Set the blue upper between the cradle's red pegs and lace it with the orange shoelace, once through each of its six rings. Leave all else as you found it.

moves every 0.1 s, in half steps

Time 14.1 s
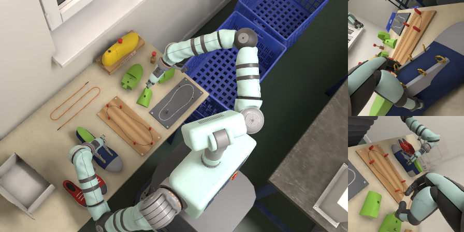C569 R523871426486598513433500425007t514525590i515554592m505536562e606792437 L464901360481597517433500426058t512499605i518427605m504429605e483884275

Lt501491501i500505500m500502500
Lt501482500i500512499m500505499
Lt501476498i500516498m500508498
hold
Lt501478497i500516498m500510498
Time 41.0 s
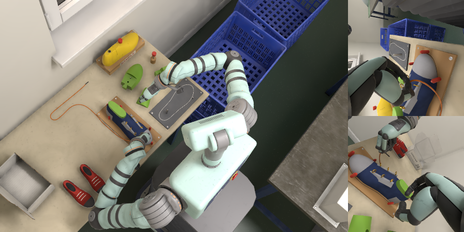C569 R516873408479596516424494435007t514525590i515554592m505536562e608845444 L510892369459583539419487444000t515467591i516458592m505462552e476879282

R501510488 L546536528500516504500
R501522481 L532538522
R505532479 L516534514500502500500e525518505
R506538481 L504526507e517512498
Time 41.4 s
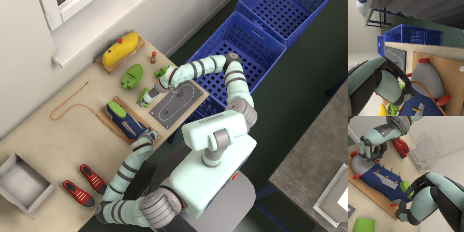C569 R517878405479596516424494435007t514525590i515554592m505536562e608849443 L518900375460582541415484450000t515467591i516458592m505462552e482883287

R504532487 L498514505t502484490i503514490
R505520493 L497508504t501489493i502510493
R503508496 Lt501491495i502508495
hold
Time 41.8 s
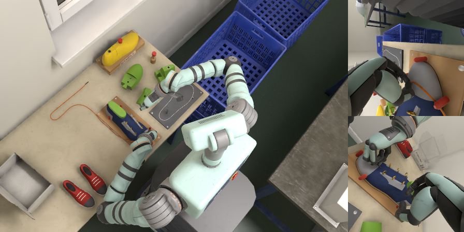C569 R517884404479596516424494435007t514525590i515554592m505536562e609853441 L517903376461582542415485450000t515468591i516458592m505462552e483884286

hold
hold
L499496498497502495500
L496496502496502488500
